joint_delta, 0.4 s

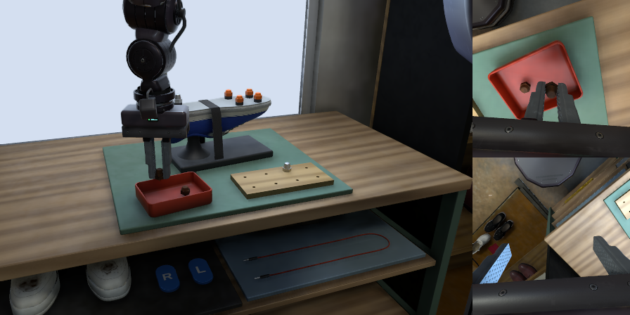R joints 154 14 -113 124 -46 47 -153, 307 5 380, 0 0 -100, 0 100 0, 110. L joints 32 119 -92 112 -30 6 100, 140 563 79, 0 0 -100, -26 97 0, 15. Torso joints 798. Base. Camera -504 235 406, 89 25 -39, 28 -96 1

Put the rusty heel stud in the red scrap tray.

L499486493490507495501485 B500500500
